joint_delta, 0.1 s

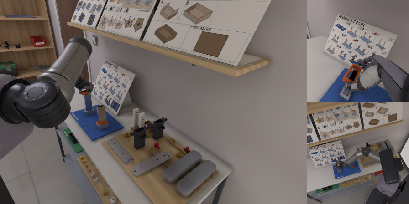R joints 114 -3 32 79 68 39 -23, 641 37 169, 35 39 -85, 74 -67 0, 33, tips 14 7 105, 13 69 105, 6 37 53, -9 36 47. Torso joints 819. Base. Camera -299 -484 655, 88 9 -47, 13 -99 5

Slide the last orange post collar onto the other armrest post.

R500503499502496497503485t501512499i501488499m500500500r500500500
